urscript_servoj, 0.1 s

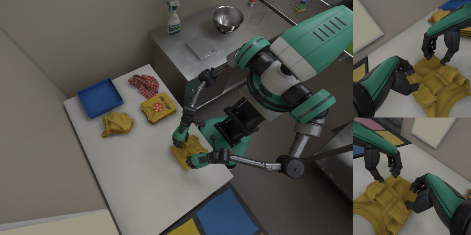R joints 42 22 -37 89 40 -65 23, 580 -46 903, -4 28 -96, 95 29 4, 31, tips 15 24 124, 21 70 125, 4 70 125, -13 70 122, -27 72 110. L joints 57 35 -61 89 52 -53 36, 579 53 903, -4 -28 -96, -96 29 -4, 31, tips 15 -24 124, 21 -70 125, 4 -70 125, -13 -71 122, -27 -72 109. Torso joints 292. Base. Camera 830 161 1916, -28 -34 -90, -83 55 5
servoj([0.7317, 0.3828, -0.6424, 1.5554, 0.6979, -1.1391, 0.4032]) # right
rq_move(171) # right
set_thumb([0.015, 0.024, 0.124]) # right
set_index([0.021, 0.070, 0.125]) # right
set_middle([0.004, 0.070, 0.125]) # right
set_ring([-0.013, 0.070, 0.122]) # right
set_little([-0.027, 0.072, 0.110]) # right
servoj([1.0012, 0.6096, -1.0652, 1.5619, 0.9155, -0.9286, 0.6285]) # left
rq_move(172) # left
set_thumb([0.015, -0.024, 0.124]) # left
set_index([0.021, -0.070, 0.125]) # left
set_middle([0.004, -0.070, 0.125]) # left
set_ring([-0.013, -0.071, 0.122]) # left
set_little([-0.027, -0.072, 0.109]) # left
set_torso([0.292])
set_base([0.000, 0.000, 0.0000])

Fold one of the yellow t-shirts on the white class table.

servoj([0.7623, 0.3387, -0.6392, 1.4612, 0.6970, -1.1298, 0.4187]) # right
rq_move(170) # right
set_index([0.021, 0.071, 0.125]) # right
set_ring([-0.013, 0.071, 0.122]) # right
set_little([-0.027, 0.071, 0.110]) # right
servoj([1.0119, 0.5545, -1.0588, 1.4634, 0.9409, -0.9250, 0.6254]) # left
set_thumb([0.015, -0.023, 0.124]) # left
set_index([0.021, -0.069, 0.125]) # left
set_middle([0.004, -0.071, 0.125]) # left
